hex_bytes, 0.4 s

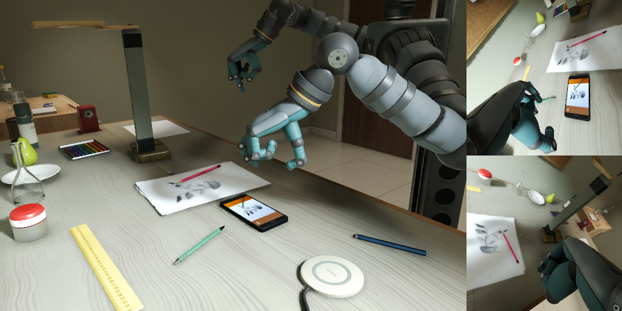R 20 130 956, 0 100 0, -98 0 20, 0, tips 21 44 81, 18 48 125, 6 44 74, -10 40 67, -22 39 60. L 60 225 585, 2 100 2, 95 -1 -31, 32, tips 16 -14 111, 16 -78 109, 6 -43 74, -10 -40 66, -21 -39 60. Camera 363, -1 32 95, 100 4 0

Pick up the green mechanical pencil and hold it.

800800800800800800FFF8008008008008008008008008008008008008008008006E45DE9607EA81E8FDDF680F7507FB80D8787FF800800800800800800800800800
